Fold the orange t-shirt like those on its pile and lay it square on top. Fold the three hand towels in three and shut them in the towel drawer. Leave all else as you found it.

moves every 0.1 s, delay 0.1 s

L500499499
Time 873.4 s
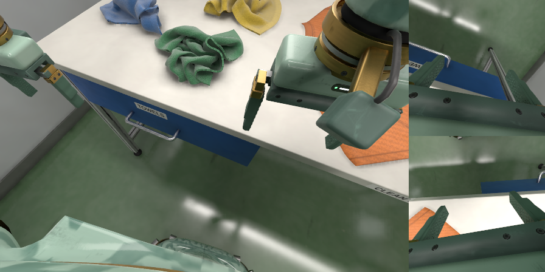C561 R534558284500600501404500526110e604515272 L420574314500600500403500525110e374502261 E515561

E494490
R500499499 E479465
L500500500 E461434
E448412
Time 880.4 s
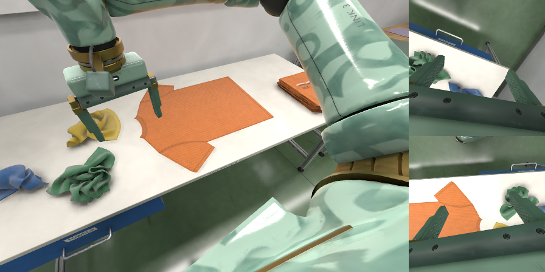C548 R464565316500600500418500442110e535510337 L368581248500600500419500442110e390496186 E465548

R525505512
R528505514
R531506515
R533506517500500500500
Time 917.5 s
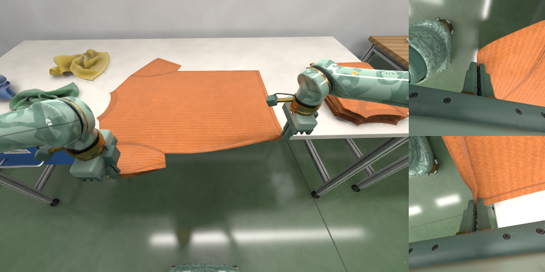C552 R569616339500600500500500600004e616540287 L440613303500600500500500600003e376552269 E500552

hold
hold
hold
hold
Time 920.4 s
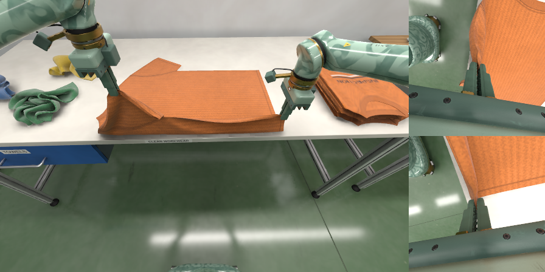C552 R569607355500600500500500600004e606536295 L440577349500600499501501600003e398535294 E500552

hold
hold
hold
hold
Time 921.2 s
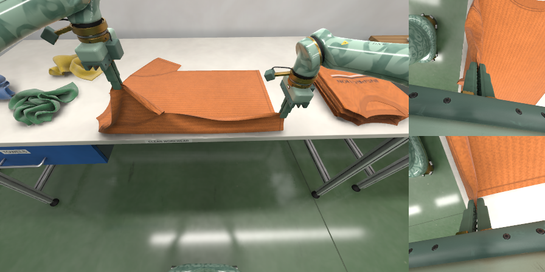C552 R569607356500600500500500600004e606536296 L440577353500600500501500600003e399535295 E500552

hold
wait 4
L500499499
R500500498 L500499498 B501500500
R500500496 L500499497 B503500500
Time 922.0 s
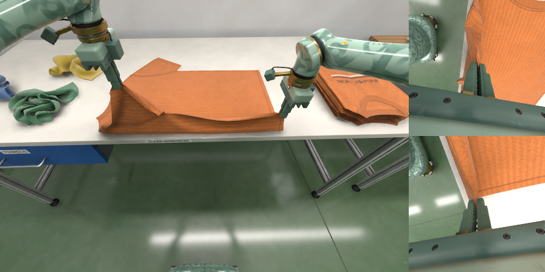C552 R569607356500600500500500600004e606537296 L440577353500600500501500600003e399535295 E500552

R500499496 L500499496 B504500500
R500499495 L500500495 B505500500
R500499493 L499499493 B506500500
R500499492 L499499492 B507500500
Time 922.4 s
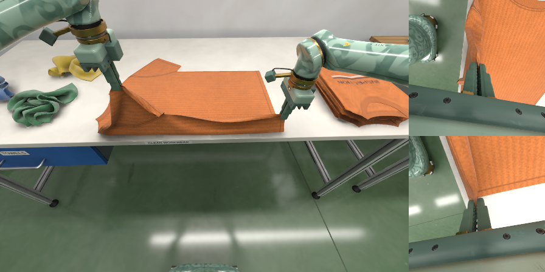C552 R569607354500600500500500600004e607536294 L440577351500600500500500600003e398535294 E500552

R500500491 L500500491 B508500500
R501500490 L500500490 B509500500
R500500489 L500499489 B510500500
R500499489 L500499488 B511500500
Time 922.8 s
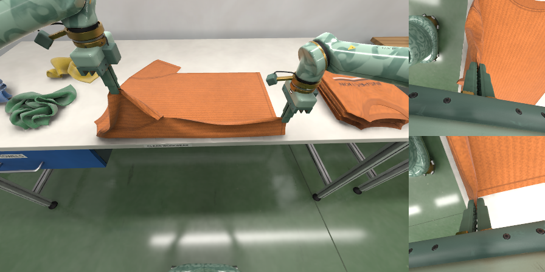C552 R569607350500600500500500600004e610536292 L440577347500600501500499600003e395535292 E500552

R500499488 L500499487 B512500500
R500500486 L500500487 B513500500
R500500485 L500500486 B514500500
R500499485 L500500485 B514500500
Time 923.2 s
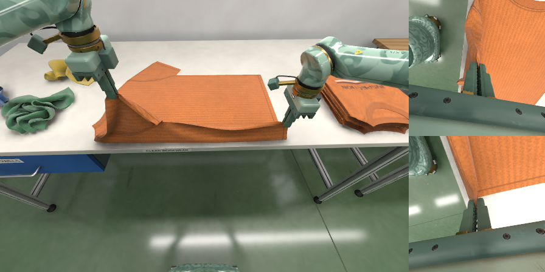C552 R569607344500600500500500600004e614536289 L441577341500600500501500600003e392535289 E500552

R500499485 L499499484 B515500500
R500499484 L500499484 B516500500
R501499483 L500499483 B516500501
R501500483 L500500483 B516500501
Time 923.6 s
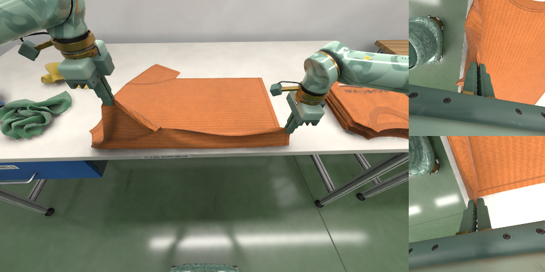C552 R569607338500600500500500600004e617536286 L441577335500600500500500600003e388534286 E500552

R500499482 L499499482 B517500500
R500499483 L500499482 B518500500
R500500483 L500500482 B518500500
R500500482 L500500482 B517500500
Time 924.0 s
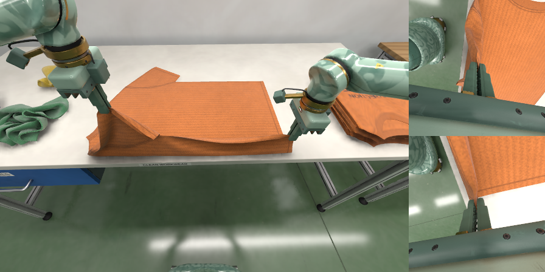C552 R570607330500600500500500600004e621536282 L441577327500600500500500600003e385533282 E500552

R500499481 L500499481 B517500500
R500499482 L500499482 B517500500
R500500483 L500500483 B517500500
R500500482 L500500483 B518500500
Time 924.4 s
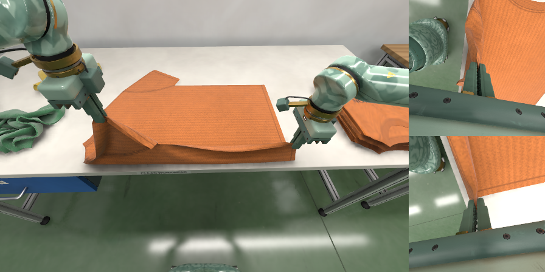C552 R570607323500600500500500600004e624536279 L441577320500600500500500600003e382533279 E500552

R500500483 L499500483 B517500500
R500499483 L500499483 B517500500
R500499483 L500499483 B516500500
R500500484 L500500484 B515500500
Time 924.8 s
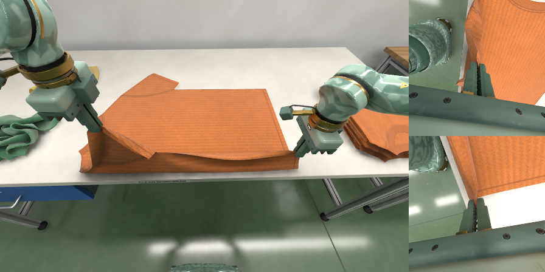C552 R570607316500600500500500600004e627536275 L441577313500600500500500600003e379532276 E500552

R500500484 L500500484 B515500500
R500499485 L500499485 B514500501
R501500487 L500499487 B513500501
R501499487 L500499487 B513500500
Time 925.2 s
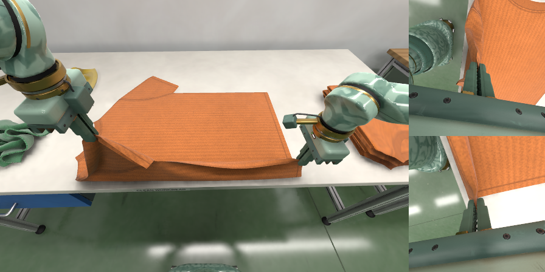C552 R570607310500600500500500600004e629537272 L441577307500600500500500600003e378532273 E500552

R500500487 L500500488 B512500500
R500500489 L499500489 B511500500
R500499489 L499500489 B510500500
R500499490 L500500490 B509500500
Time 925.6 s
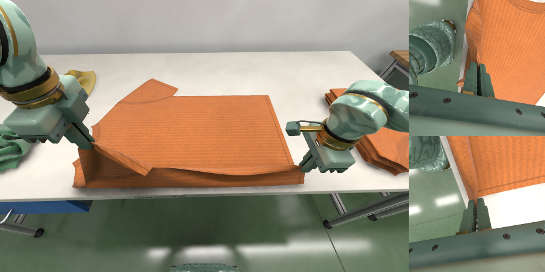C552 R570607305500600500500500600004e631537269 L441577302500600500500500600003e376532271 E500552

R500499492 L500500491 B508500500
R500500493 L500499493 B507500500
R500500494 L500499494 B506500500
R500500495 L500499495 B505500500
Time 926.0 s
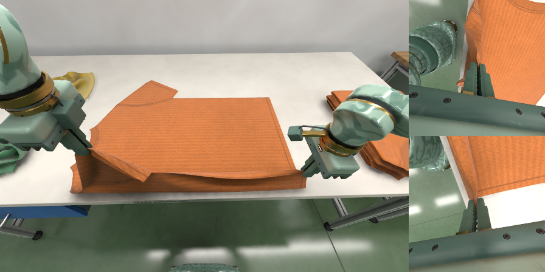C552 R570607302500600500500500600004e632537268 L441577299500600500500500600003e375532269 E500552

R500499496 L500500496 B504500500
R500499497 L500500497
B501500500
hold
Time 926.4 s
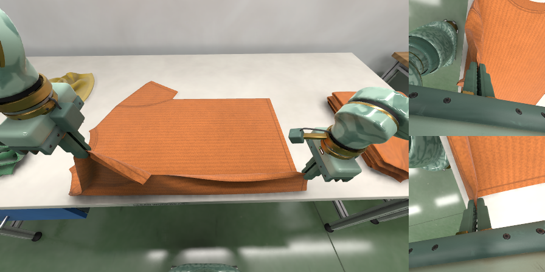C552 R570607301500600500500500600004e632537267 L441577298500600500501500600003e375532269 E500552

hold
hold
R501500502497500500500 L501500511498500500500
R501500504494501500500 L502501522496500500500
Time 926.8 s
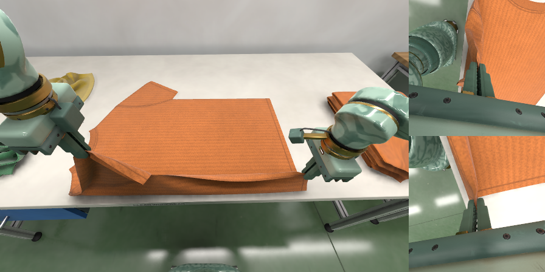C552 R570607302500600498500502600004e632537268 L441577300500600499500501600003e376532271 E500552

R501501506493501500500 L502503528495500500500
R500501506493500500500 L501504527495500500500
R500501506494500500500 L500504525495500500500
R500500506494500500500 L500506525495500500500
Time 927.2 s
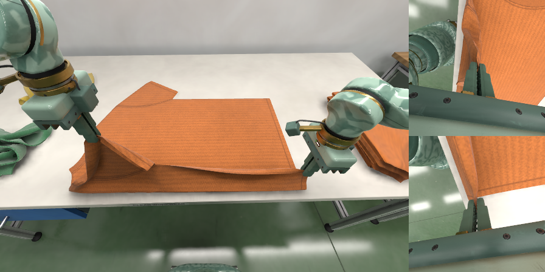C552 R570607304500599488501512599004e629537272 L441579311500600490500510600003e381532277 E500552

R500501506493500500500 L501508525495500500500
R500501506493500500500 L501509525495500500500
R500502506493500500500 L501510524496500500500
R500502506493500500500 L501511523496500500500
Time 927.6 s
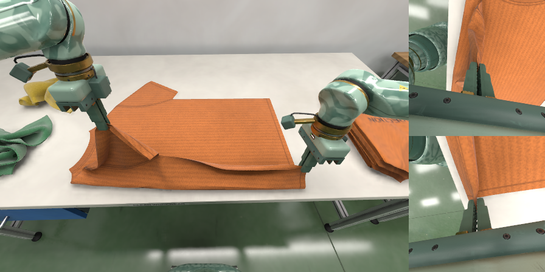C552 R570608307500598478501522598004e626537276 L441583322500598483500517598003e387534284 E500552

R500502506493500500500 L500513522495500500500
R500502506494500500500 L500514521495500500500
R500502506494500500500 L501515520495500501500
R500502505493500500500 L501516519496500501500
